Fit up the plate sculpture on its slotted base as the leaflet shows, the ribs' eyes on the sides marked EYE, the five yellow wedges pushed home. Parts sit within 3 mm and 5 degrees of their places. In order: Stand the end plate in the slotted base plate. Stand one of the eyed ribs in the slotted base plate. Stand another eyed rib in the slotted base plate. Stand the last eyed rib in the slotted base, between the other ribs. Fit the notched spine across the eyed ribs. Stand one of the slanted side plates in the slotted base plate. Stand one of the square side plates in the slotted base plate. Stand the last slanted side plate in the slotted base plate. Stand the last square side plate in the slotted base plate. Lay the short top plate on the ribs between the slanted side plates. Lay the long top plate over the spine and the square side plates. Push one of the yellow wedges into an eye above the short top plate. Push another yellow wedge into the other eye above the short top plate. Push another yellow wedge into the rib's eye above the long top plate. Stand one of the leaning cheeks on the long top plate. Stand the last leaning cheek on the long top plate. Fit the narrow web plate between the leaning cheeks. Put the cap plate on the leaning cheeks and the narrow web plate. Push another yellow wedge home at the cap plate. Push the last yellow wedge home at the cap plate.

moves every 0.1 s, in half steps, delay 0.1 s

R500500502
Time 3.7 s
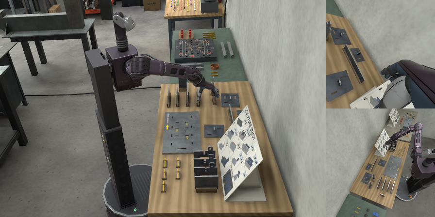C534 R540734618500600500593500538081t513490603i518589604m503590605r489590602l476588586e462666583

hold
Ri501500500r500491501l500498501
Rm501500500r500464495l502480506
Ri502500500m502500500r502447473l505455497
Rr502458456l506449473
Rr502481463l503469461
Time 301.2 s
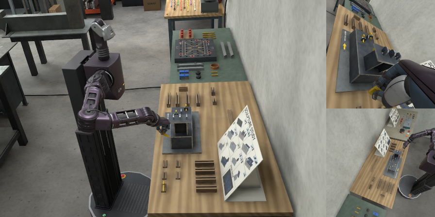C534 R479756586505600507557492582000t512541601i519539604m505541603r492534551l483532546e406703539

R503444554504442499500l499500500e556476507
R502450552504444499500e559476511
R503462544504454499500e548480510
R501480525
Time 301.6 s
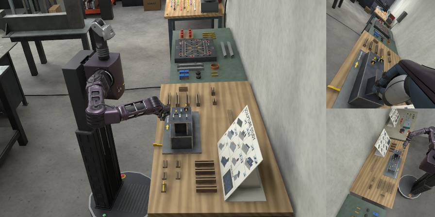C534 R480746595503599510526489596000t512542601i519539604m505541602r492534551l482532546e417699541

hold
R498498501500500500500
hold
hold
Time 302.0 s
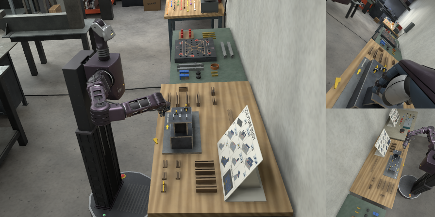C534 R480745597503599511519488597000t512542601i519539604m505541602r492534551l482532546e418698541

Rt506528480m499486492
Rt504526482i497487493m498485488
Rt502511493i501503501m498485482
Rt499484504i501527505m498490474r500500502l500500501
Rt497458504i497543501m499495466r500500503l500501502
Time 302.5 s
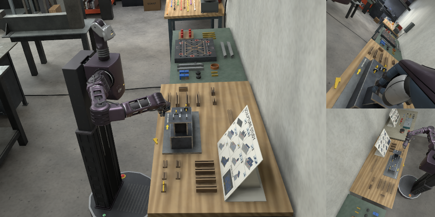C534 R480745597503599511520488597000t513542599i520548607m505543601r492534551l482532546e418698541

Rt496449503i496537499m499497465r500500503
Rt499462499i496525496m500503485r499501503l501500502
Rt502483497i496511496m501500496r500500502
Rt502492498i497505498m501499496l500500501
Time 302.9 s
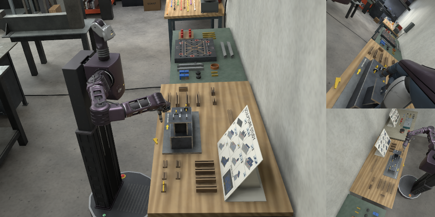C534 R480745597503599511520488597057t511492603i516587605m504537566r492534555l482532549e418698541

Rt501496499r500500501l500500501
R497506503500502500500t501503500i499494500l500501501
R490526502498510501500t502513498i499488494
R484550502498518501500t501518490i499488492
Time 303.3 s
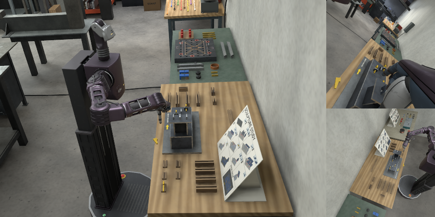C534 R480746597503599511521488597055t512492603i513583605m505537563r492534556l482533550e417699541

R477572506496526501500t500515488i500489487
R473584514496530501500t500511490i500490491
R473588525494534502500t501509495i501490495
R474588535494534502500t500504499i500496500m500500499r500500499e497514499
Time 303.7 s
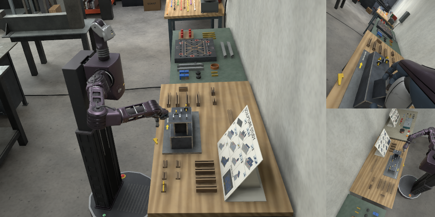C534 R474763599503600508541492591026t513513591i513565591m505537563r492534556l482533550e412704540

R476584545496534501500t500502500i500498500r500499500
R476580551496534501500t500505499i501494498r500500499
R477576555496534501500t500500499i500498500r499500500e522560507
R481572558496534501500t500503499i501495499r500500499e528578513
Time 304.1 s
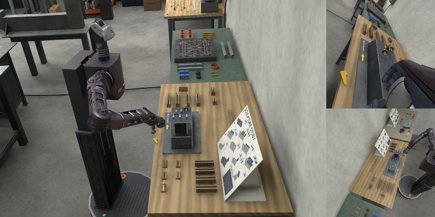C534 R470778607503600504559495581019t513517590i514561591m505537562r492534555l482533550e417710540

R483568559496536501500t500499501i500502501m500500501r500500501
R488562562496536501500t500500501
R490560561498536501500
R491554558498536501500
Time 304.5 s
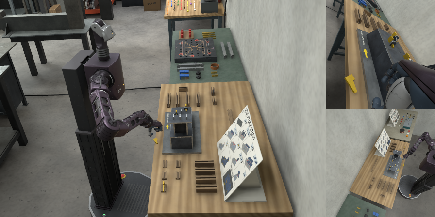C534 R466793620501600501578498562020t513517591i514562592m505537563r492534556l482533550e424728545

R493550556498536501500
R493544551499532503500
R495540544
R497530533498508501500
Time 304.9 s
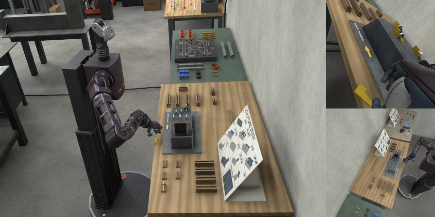C534 R465802630500600501589500545020t513517591i514562592m505537563r492534556l482533550e429743554

R500516517
hold
hold
hold
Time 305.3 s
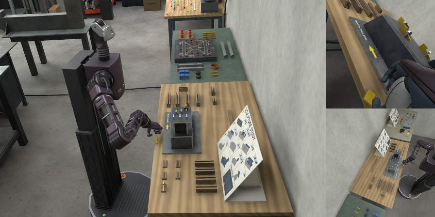C534 R465804631500600500590500544020t513517591i514562592m505537563r492534556l482533550e430746556

hold
hold
R499502503
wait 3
R501510502
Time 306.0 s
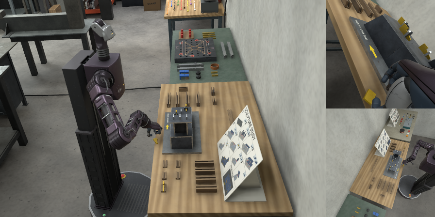C534 R465804632500600500590500544020t513517591i514562592m505537563r492534556l482533550e430746556

R501520502
R498524501
R498524501e499504503
R499524503
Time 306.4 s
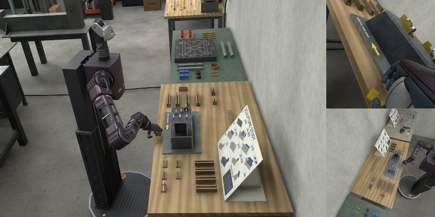C534 R465809632500600500590500544020t513517591i514562592m505537563r492534556l482533550e429748557

R501522502
R501514502
hold
hold
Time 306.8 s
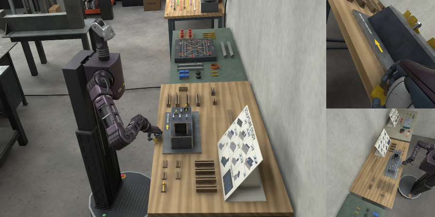C534 R465812631500600500590500544020t513517591i514562592m505537563r492534556l482533550e429749558

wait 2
R501504502
R501506502
R499508503
R499506503
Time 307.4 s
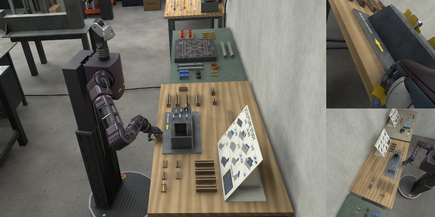C534 R465813631500600500590500544020t513517591i514562592m505537563r492534556l482533550e429749558

R501506502
R501506502
R501506502
R499506503
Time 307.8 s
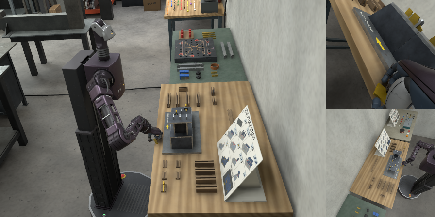C534 R465814632500600500590500544020t513517591i514562591m505537563r492534556l482533550e428750558

R501500502
hold
hold
Ri499501501
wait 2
R498500501t501502500i500498501
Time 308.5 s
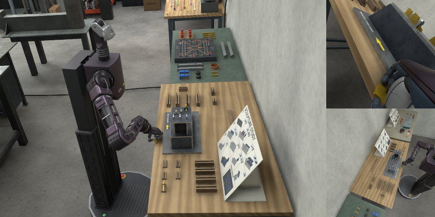C534 R465814632500600500590500544020t514517591i514562592m505537563r492534556l482533550e428750558

Rt501505500i501495500
hold
Rt500504500i500494500
Ri500495500
Ri500495500
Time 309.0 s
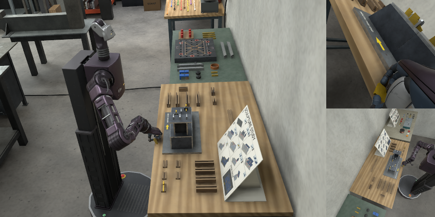C534 R465814631500600500590500544011t514522591i514555592m505537563r492534556l482533550e428749558

hold
Rt500500499i500498499m500500499r500500499
R501502502t501503498i501496498m500500497r500500497l500500498
Rt501506497i501494497
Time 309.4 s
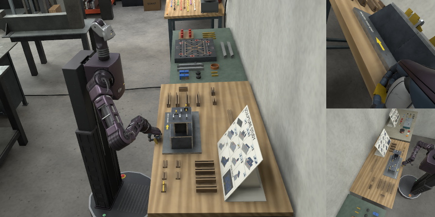C534 R465814631500600500590500544011t514522590i515553591m505537561r492534555l482533549e428750558

Rm500500497l501500498
Rt500506498i501493497m500500497r500500498l501500498
Rr500500498
R501502502m500500497r500500498l500500498
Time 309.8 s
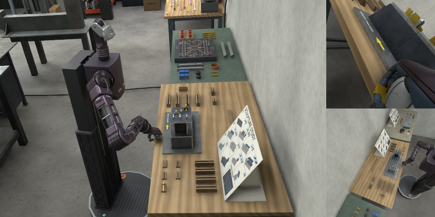C534 R465814631500600500590500544009t515523590i515553591m505537558r492534552l483533547e428750558

Rr500500498l500500498
hold
Rm500500498r500500498l500500498
hold
R501500502
Rm500501498r500501499l500501499
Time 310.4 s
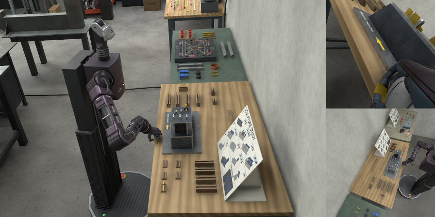C534 R465814631500600500590500544010t515523590i515553591m505538552r492534548l482534543e428750558

R501502502
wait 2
R501500502r500501499l500501500
Re475516501
Re455530504
Re445534507
